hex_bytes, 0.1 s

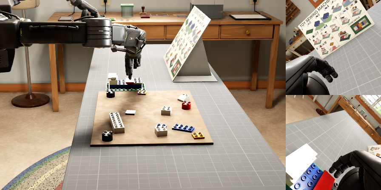R -52 508 1739, 0 100 0, -9 0 100, 41, tips 13 13 104, 20 67 106, 5 66 105, -8 34 55, -18 33 50. L -232 363 2011, 0 100 0, -95 0 -31, 44, tips 13 -11 104, 20 -67 105, 5 -67 105, -9 -34 55, -18 -32 50. Base. Camera 565, 0 32 95, 100 0 0

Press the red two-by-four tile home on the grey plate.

80280181A8008008008B17FA7A280C80081A80680082180B7F47FB80880480080F80080080080080080074E800800800800800800800800800800800800800800800800800800
